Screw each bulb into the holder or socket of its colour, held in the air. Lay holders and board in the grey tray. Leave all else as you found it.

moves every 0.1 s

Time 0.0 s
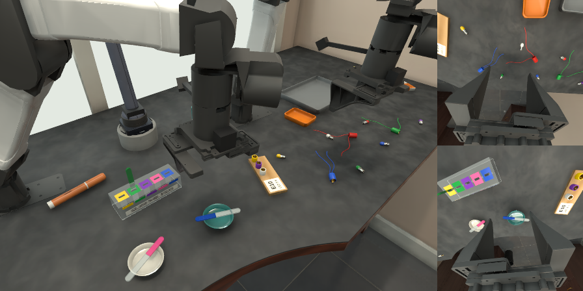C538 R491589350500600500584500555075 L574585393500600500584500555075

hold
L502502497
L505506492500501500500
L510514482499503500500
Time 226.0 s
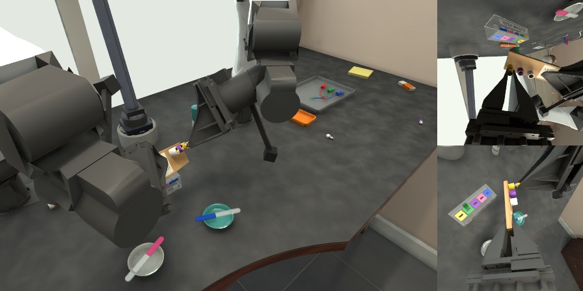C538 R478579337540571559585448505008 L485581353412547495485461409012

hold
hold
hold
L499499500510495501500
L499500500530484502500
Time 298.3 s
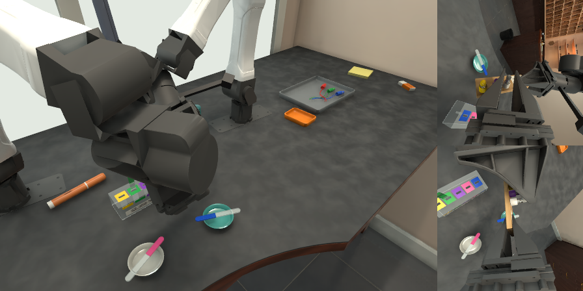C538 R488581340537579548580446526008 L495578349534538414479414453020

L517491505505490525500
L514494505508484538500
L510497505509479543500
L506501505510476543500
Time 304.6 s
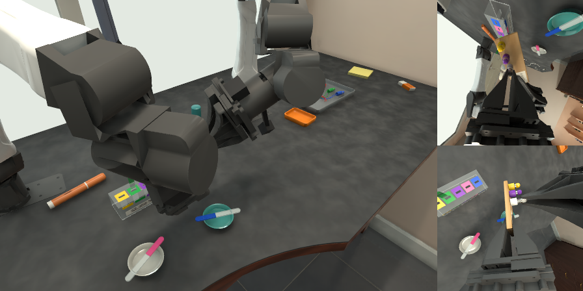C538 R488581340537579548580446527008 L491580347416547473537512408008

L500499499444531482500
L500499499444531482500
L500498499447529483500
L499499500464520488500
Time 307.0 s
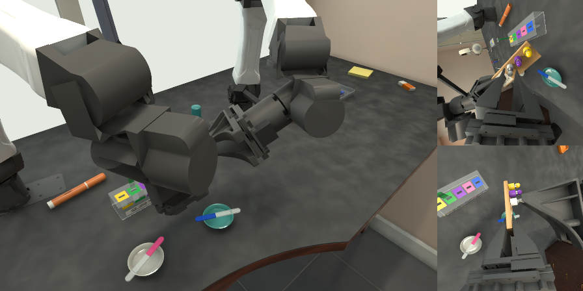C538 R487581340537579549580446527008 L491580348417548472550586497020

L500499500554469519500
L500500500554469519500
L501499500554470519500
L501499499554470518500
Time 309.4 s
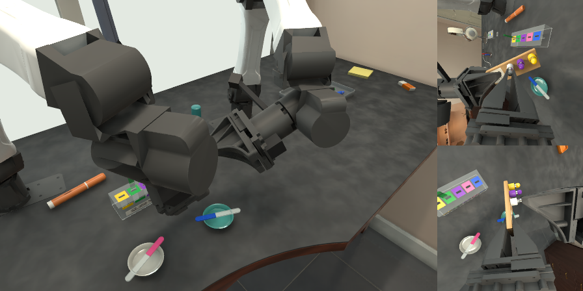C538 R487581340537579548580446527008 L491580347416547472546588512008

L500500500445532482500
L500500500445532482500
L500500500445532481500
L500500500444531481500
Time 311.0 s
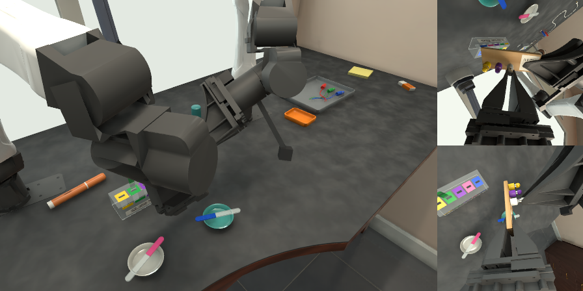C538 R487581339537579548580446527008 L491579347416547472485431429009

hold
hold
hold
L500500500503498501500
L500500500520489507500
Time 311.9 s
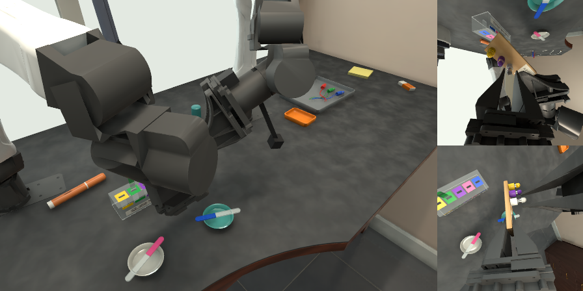C538 R487581339537579548580446527008 L491580347416547472526491404020

L499501501556469518500
L499500501555469518500
L500500501554469518500
L500500501554469518500
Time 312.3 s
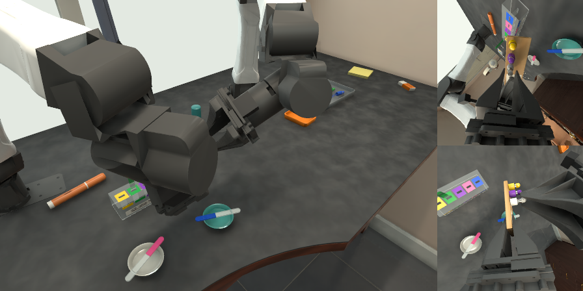C538 R487581339537579548580447527008 L491580347416547472554560441020

L500500501555470518500
L500499500554470518500
L500499500554469518500
L500499500554469518500
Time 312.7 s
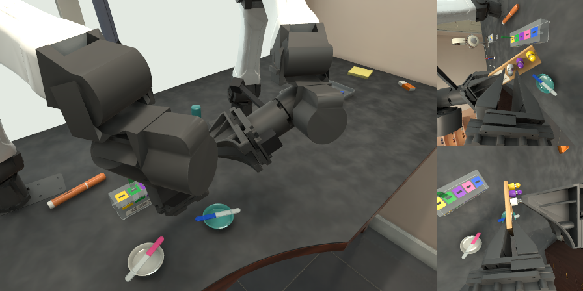C538 R487581339537579548580447527008 L491580347417548472545588517020

L500499500554469519500
L500499500554469519500
L500500500554469518500
L500499500554470518500
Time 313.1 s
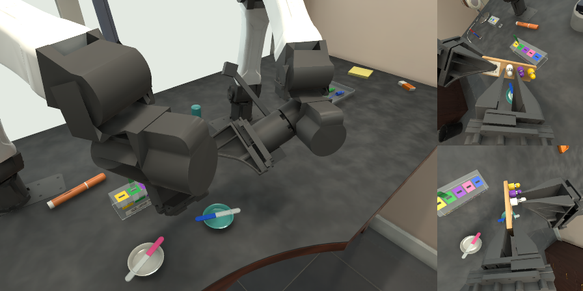C538 R487581339537579548580447527008 L491580348416548473505556583020

L501499499554469518500
L501499499553469518500
L500499500551471517500
L500500500538478513500
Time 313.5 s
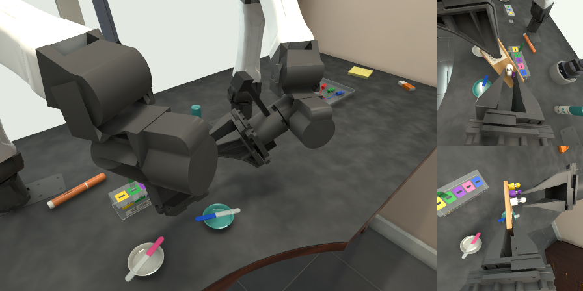C538 R487581339537579548580447527008 L491579348416548473464489593020

L501500499522487508487
L501500500509494504500
L500500500
hold
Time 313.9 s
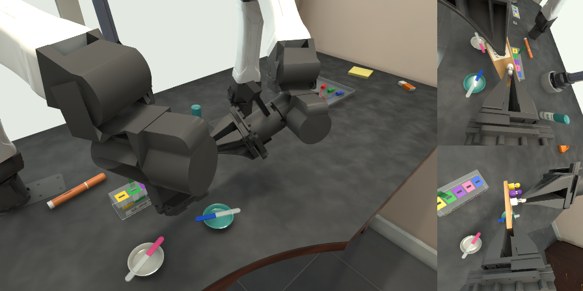C538 R487581339537580548580447527008 L491580347416547472457476587009

L500500500497502499497
L500500500481511493500
L499500500462522487500
L499500501450529483500
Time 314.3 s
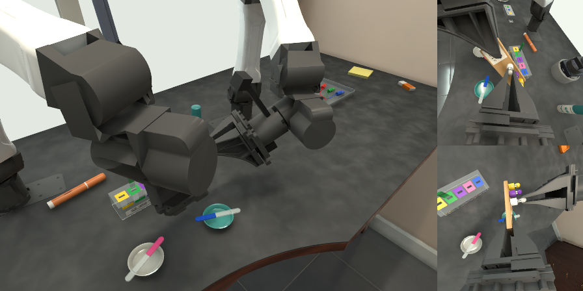C538 R487581340537580548580447527008 L491580347417548472473509596008

L499500500446531482500
L500500500445531482500
L500500500444532482500
L499500500445531482500
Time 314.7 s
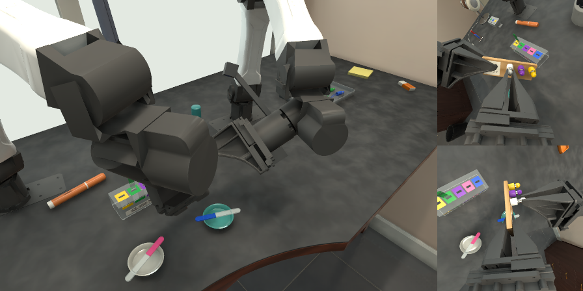C538 R487581339537579548580446527008 L491580348417548472519572566008

L499500500445531482500
L500499499446531483500
L500499499445532482500
L500499499445532481500
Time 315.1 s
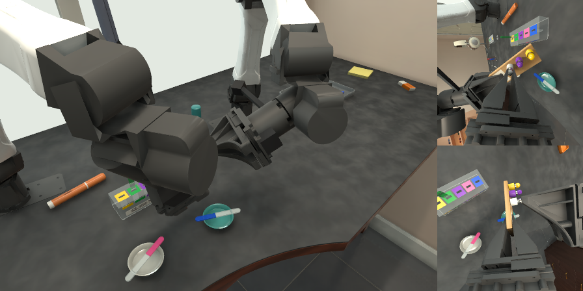C538 R487581339537579548580446527008 L491580347416547473551585491008

L500500500444532481500
L499500500445532482500
L499500499445531482500
L500499499445531482500
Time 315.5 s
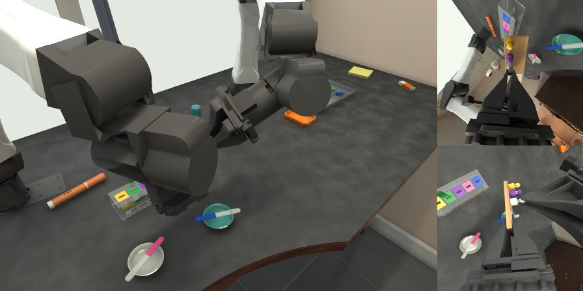C538 R487581339537579548580446527008 L490580347416547473548539421008

L500499499444531482500
L500499499444531482500
L500500499444531482500
L500499499444531481500
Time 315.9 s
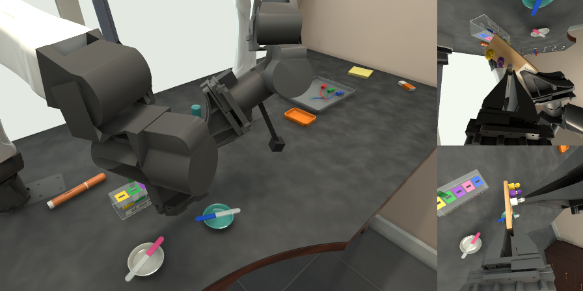C538 R487581339537579548580446527008 L490580347416547472511464407008

L500499499448529482500
L500499500464520488500
L500500500483509494500
hold
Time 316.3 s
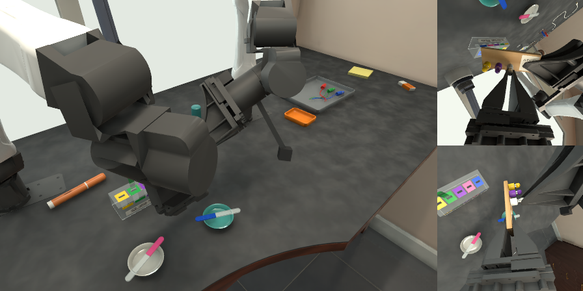C538 R487581339537580548580447527008 L490579347416547472485431429008

hold
L500500500500500500512
hold
hold
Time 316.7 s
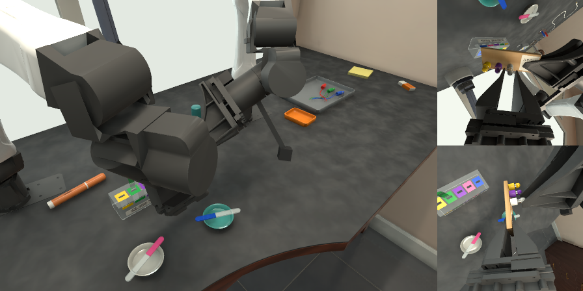C538 R487581339537580548580447527008 L490580347416547472485431429020

hold
L500500500503499501500
L500500500519489506500
L500501500538479513500
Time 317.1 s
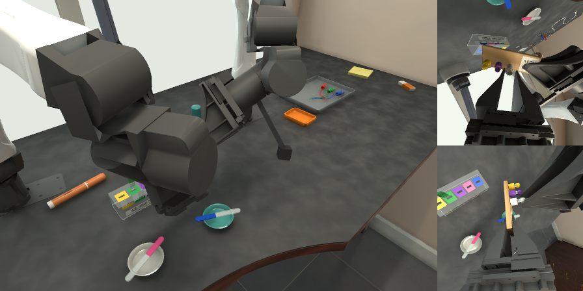C538 R487581339537580548580447527008 L490579347416547472494442419020

L501501500550472517500
L500501501555470518500
L499500501555470518500
L499500501555469518500
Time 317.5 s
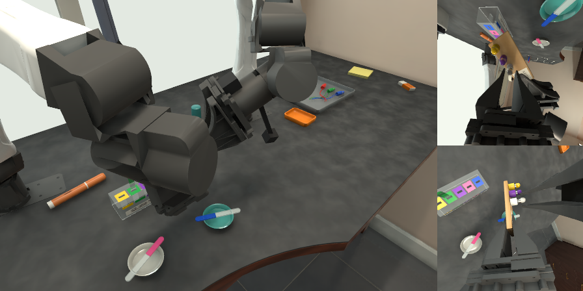C538 R487581339537580548580447527008 L490580347416547473536509407020

L499500501555469518500
L500500501555469518500
L500500501555469518500
L500499501554469518500
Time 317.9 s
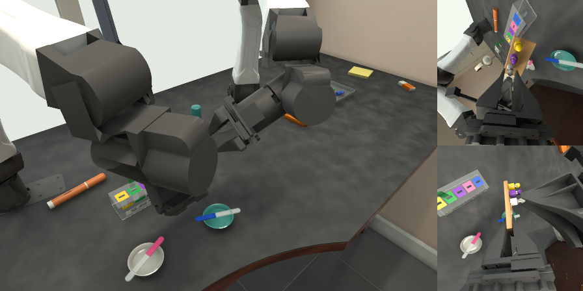C538 R487581339537580548580447527008 L490580347417548473555572458020

L499499501555469519500
L500499500554469519500
L500499500555469519500
L500499500554470518500
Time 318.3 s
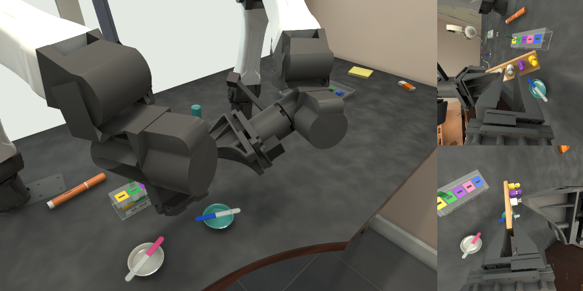C538 R487581339537580548580447527008 L490580348416547473536586537020

L500499500554469518500
L501499499554469518500
L501499499554469519500
L501499499553470518500
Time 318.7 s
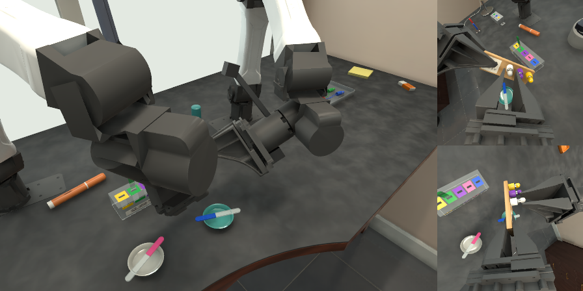C538 R487581339537580548580447527008 L491580347416547472493541591020

L500499500553470518500
L500500500551471517500
L501500500538478513500
L501500499523486508487
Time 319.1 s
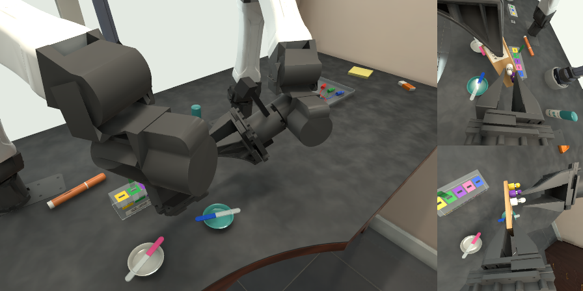C538 R487581339537580548580447527008 L491580347416547473460481590020

L500500499510494504500
hold
hold
L500499500497502499500
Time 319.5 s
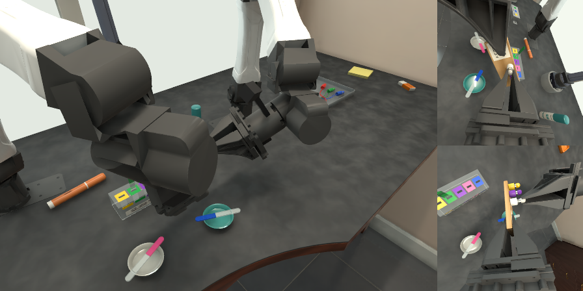C538 R487581339537580548580447527008 L491580347416547472457476587009

L500500500480511493497
L499500501461522487500
L499500501450529484500
L499500500446531482500
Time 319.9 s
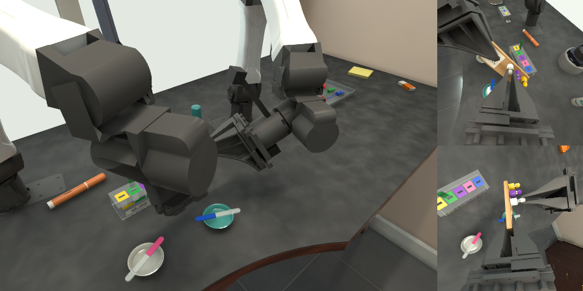C538 R487581339537580548580447527008 L491580347416548473484527595008

L499500500445531482500
L499500500445531482500
L499500500446531482500
L500499500445532482500
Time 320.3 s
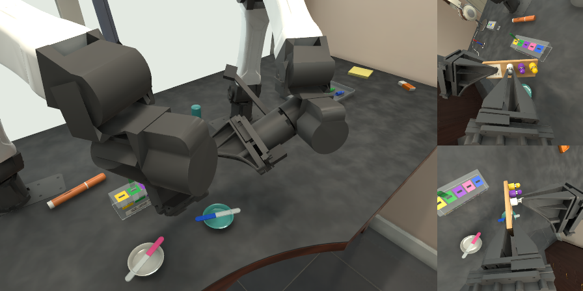C538 R487581339537580548580447527008 L490580347417548472530581550008

L500499500445532482500
L499499500445532482500
L499500499446531483500
L499500499445531482500
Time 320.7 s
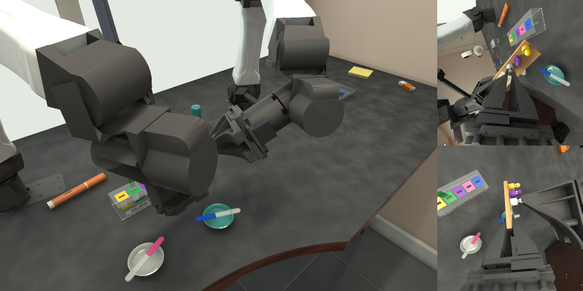C538 R487581339537580548580447527008 L490580347416547473554579470008

L499500499445531482500
L500500499445531482500
L500499499444532482500
L500499499444532482500
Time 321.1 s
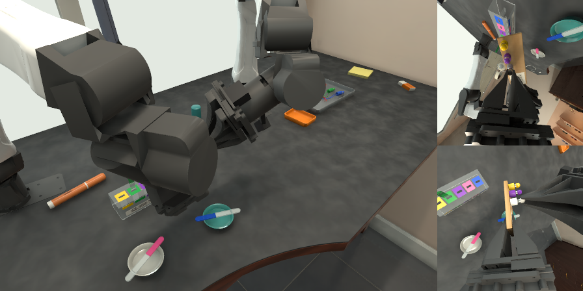C538 R487581339537579548580447527008 L490580347416547473541521411008

L500499499444531481500
L500499499443531481500
L500499499444531482500
L500500500447529483500
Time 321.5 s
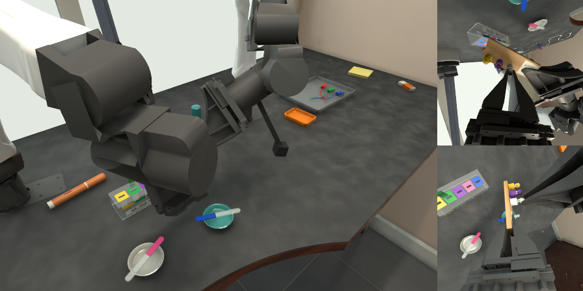C538 R487581339537580548580447527008 L490580347416547472499448415008

L499500500465520488500
hold
L500500500496503499500
hold
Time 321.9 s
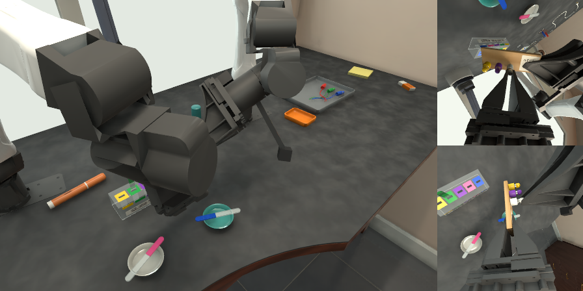C538 R487582339536580548580447527008 L490580347416547473485431429008

hold
L499500501499500500512
hold
hold
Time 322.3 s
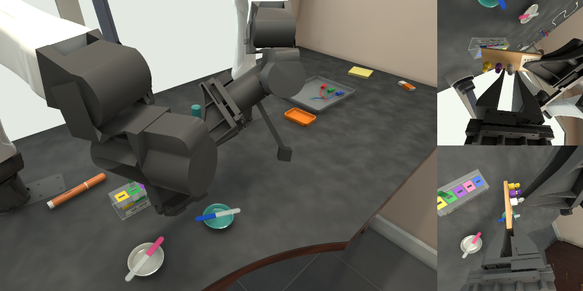C538 R487582339537580548580447527008 L490580347416547472484431430020

hold
L500500500504498501500
L500500500520489507500
L500500499538479513500
L500500500550472517500
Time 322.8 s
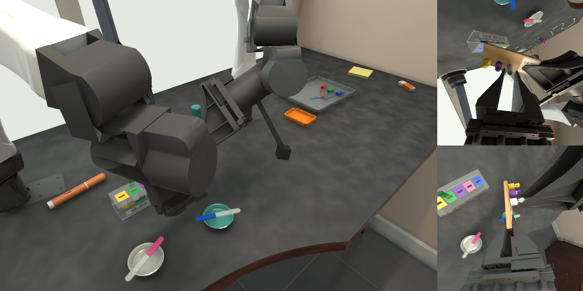C538 R487582339536580548580447527008 L490580347416547472499448415020

L500500501554470518500
L499501502556469518500
L499501501556470518500
L499500501555470518500
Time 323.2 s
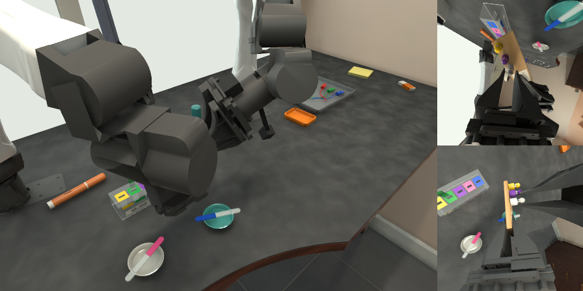C538 R487582339537580548580447527008 L490580347416547473540519410020

L500500501555469518500
L500500501555469518500
L500500500555469518500
L500499500554470518500
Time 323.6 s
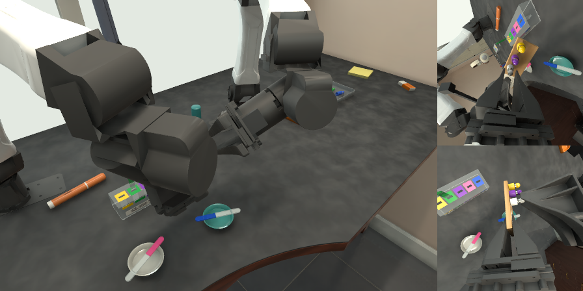C538 R487582339537580548580447527008 L490580347416548473555577467020

L500499501554469518500
L500499500554469518500
L500499500554469518500
L500499500554469518500
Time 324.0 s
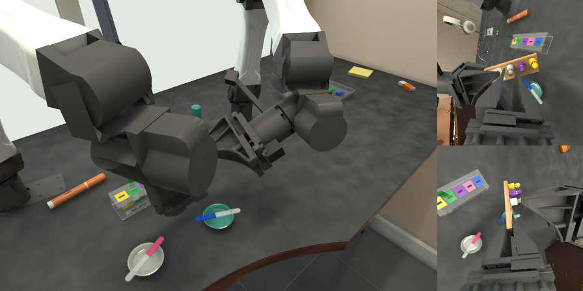C538 R487582339537580548580447527008 L490580347417548473532583546020

L500499500554469518500
L500499499554469519500
L501499499553469519500
L501499500553470518500
